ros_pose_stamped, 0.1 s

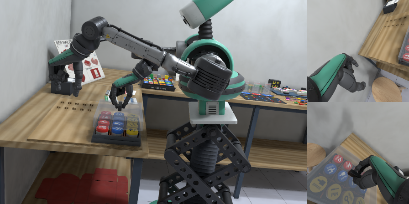R 362 168 929, 2 0 -100, 99 15 2, 9, tips 15 34 124, 23 57 125, 6 58 125, -10 43 56, -22 41 51. L 478 459 1047, 1 0 -100, -91 42 -1, 36, tips 15 -11 124, 15 -82 126, 7 -43 74, -9 -40 66, -21 -39 59. Camera 169 1317 1298, 5 -96 -28, -99 -9 13
right_pose: {position: {x: 0.3620, y: 0.1676, z: 0.9287}, orientation: {x: 0.651, y: 0.759, z: 0.009, w: 0.007}}
right_gripper: {position: 0.0090}
right_thumb: {thumb_x: 0.0152, thumb_y: 0.0335, thumb_z: 0.1239}
right_index: {index_x: 0.0235, index_y: 0.0575, index_z: 0.1255}
right_middle: {middle_x: 0.0064, middle_y: 0.0577, middle_z: 0.1254}
right_ring: {ring_x: -0.0105, ring_y: 0.0431, ring_z: 0.0556}
right_little: {little_x: -0.0220, little_y: 0.0414, little_z: 0.0508}
left_pose: {position: {x: 0.4776, y: 0.4588, z: 1.0465}, orientation: {x: -0.536, y: 0.844, z: -0.002, w: 0.002}}
left_gripper: {position: 0.0364}
left_thumb: {thumb_x: 0.0150, thumb_y: -0.0112, thumb_z: 0.1243}
left_index: {index_x: 0.0149, index_y: -0.0818, index_z: 0.1257}
left_middle: {middle_x: 0.0065, middle_y: -0.0435, middle_z: 0.0739}
left_ring: {ring_x: -0.0095, ring_y: -0.0402, ring_z: 0.0656}
left_little: {little_x: -0.0215, little_y: -0.0386, little_z: 0.0592}

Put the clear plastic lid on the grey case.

right_pose: {position: {x: 0.3629, y: 0.1670, z: 0.9144}, orientation: {x: 0.651, y: 0.759, z: 0.011, w: 0.010}}
right_gripper: {position: 0.0000}
right_thumb: {thumb_x: 0.0167, thumb_y: 0.0494, thumb_z: 0.1186}
right_index: {index_x: 0.0220, index_y: 0.0492, index_z: 0.1224}
right_middle: {middle_x: 0.0059, middle_y: 0.0500, middle_z: 0.1220}
right_ring: {ring_x: -0.0102, ring_y: 0.0426, ring_z: 0.0556}
right_little: {little_x: -0.0216, little_y: 0.0414, little_z: 0.0508}
left_pose: {position: {x: 0.4775, y: 0.4585, z: 1.0466}, orientation: {x: -0.536, y: 0.844, z: -0.002, w: 0.002}}
left_gripper: {position: 0.0366}
left_index: {index_x: 0.0149, index_y: -0.0813, index_z: 0.1257}
left_middle: {middle_x: 0.0065, middle_y: -0.0437, middle_z: 0.0735}
left_ring: {ring_x: -0.0095, ring_y: -0.0401, ring_z: 0.0652}
left_little: {little_x: -0.0210, little_y: -0.0386, little_z: 0.0588}
